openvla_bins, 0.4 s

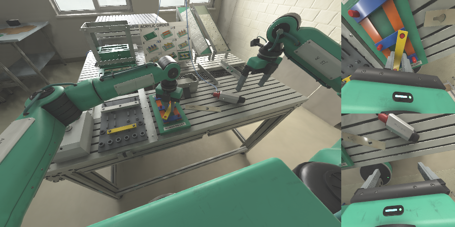R 349 -122 520, 1 67 74, 95 -22 20, 110. L -6 -25 591, 1 68 73, 94 25 -24, 21. Camera 482, 0 -68 -74

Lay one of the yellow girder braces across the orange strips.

128 128 128 128 128 128 255 128 133 134 128 128 128 0
